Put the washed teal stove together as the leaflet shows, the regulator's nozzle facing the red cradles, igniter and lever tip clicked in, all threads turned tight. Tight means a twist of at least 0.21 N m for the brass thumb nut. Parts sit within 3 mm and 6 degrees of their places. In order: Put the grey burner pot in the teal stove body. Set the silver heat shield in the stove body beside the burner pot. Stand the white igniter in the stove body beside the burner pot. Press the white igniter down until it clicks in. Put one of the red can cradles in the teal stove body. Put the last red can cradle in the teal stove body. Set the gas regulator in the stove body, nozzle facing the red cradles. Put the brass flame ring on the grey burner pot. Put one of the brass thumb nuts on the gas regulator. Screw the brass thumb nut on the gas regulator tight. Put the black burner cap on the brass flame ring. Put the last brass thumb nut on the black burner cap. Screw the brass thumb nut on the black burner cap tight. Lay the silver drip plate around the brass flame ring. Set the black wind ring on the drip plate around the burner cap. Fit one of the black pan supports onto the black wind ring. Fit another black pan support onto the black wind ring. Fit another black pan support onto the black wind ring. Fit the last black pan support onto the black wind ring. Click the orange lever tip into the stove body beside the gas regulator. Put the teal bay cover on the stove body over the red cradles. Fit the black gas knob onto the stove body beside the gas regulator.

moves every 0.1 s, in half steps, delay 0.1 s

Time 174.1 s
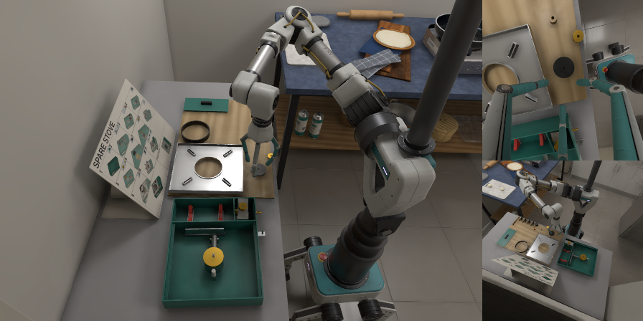C549 R527723441500600499572499431067t500460700i535520700m465520700e560638525

R512540526
R506522510
hold
hold
hold
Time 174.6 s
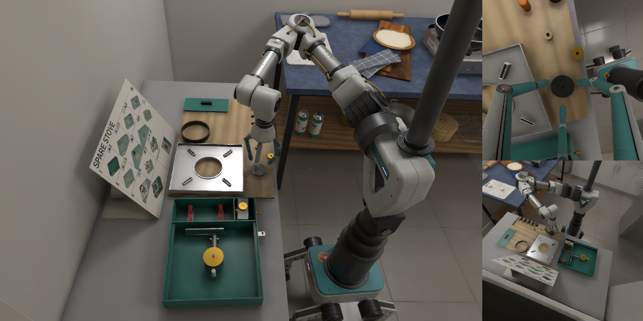C549 R529730446500600500571500430067t500460700i535520700m465520700e562642527

hold
hold
R501498498
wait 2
R501514498
R501528498498500499500
R501538498e498534508
R501536498e499536511
